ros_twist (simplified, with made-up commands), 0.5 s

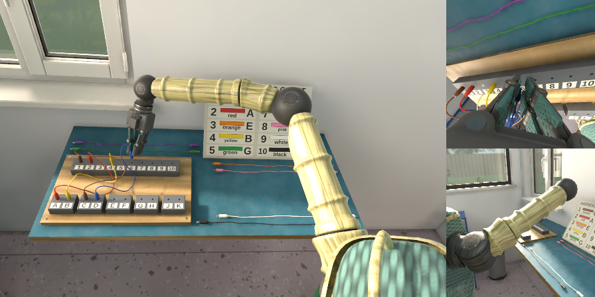R 886 -296 96, -6 39 -92, -99 -16 -1, 11. Base. Camera 204 245 931, 37 -62 -69, -81 -58 10

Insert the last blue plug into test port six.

twist: {linear: {x: -0.002, y: 0.000, z: -0.016}, angular: {x: 0.00, y: 0.00, z: 0.00}}
gripper: {position: 0.000}
cmd_vel: {linear: {x: 0.000, y: 0.000}, angular: {z: 0.000}}
